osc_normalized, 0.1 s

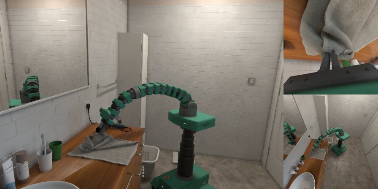R 893 -25 260, 53 -5 -84, 9 100 0, 7. Camera 1345 1153 799, -55 -81 -20, -83 55 3

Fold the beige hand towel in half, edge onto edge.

[0.033, -0.052, -0.039, -0.001, 0.002, -0.019, 0.92]
